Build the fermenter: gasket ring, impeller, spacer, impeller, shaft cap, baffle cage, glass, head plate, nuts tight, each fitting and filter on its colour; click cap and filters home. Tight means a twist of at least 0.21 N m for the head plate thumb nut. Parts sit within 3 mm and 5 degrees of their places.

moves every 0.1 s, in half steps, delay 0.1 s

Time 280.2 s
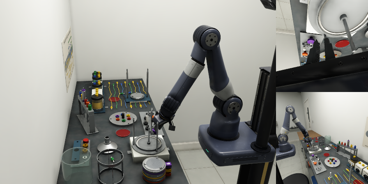C524 R528689559478587545420510441018e580563541

R498392518494472496539
R495400534492462494500
R492418556492458494500
R491436575494458494500
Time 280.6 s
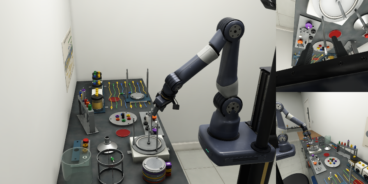C524 R528666562472589535433508427054e607556547

R494468591495458493500
R497494599495456491500
R500526597495456491500
R504550590497456491500
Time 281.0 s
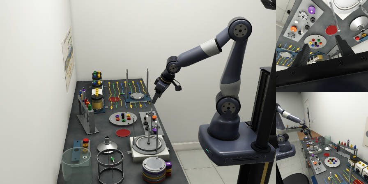C524 R526658581468592520459505409066e613556548

R506572578496456489500
R507588568496456489500
R506598553498454488500
R508604540500454489500
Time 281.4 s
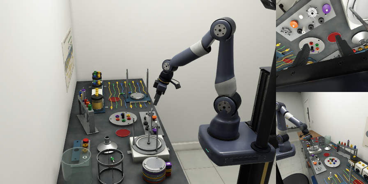C524 R527672598470595505490502400066e597559559

R507608527500456489500
R508606516500458489500
R506588506501466491500
R505560502500476494500
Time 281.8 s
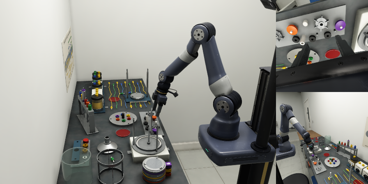C524 R529695604478597495523501403066e579568576

R502530499501486496500
R500510500
hold
hold
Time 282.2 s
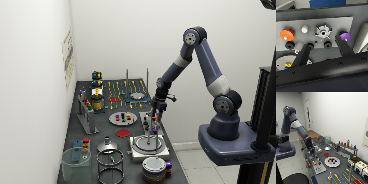C524 R529704605482598493535500406066e573573581

hold
hold
R501498497
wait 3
R501514497
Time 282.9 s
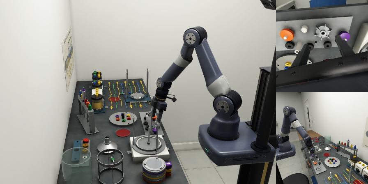C524 R529703604482598493534500406066e573572581

R502530493
R502544493499500503500
R502550495
R501544497
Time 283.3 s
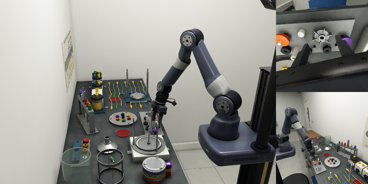C524 R530711603481598493535500406066e570575583

R501532497500498500500
R500516500
hold
hold
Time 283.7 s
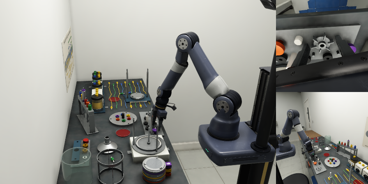C524 R530717603481598492535500406066e565580587

R502500499500500500496
hold
R502500499500500500496
R502498499500500500496
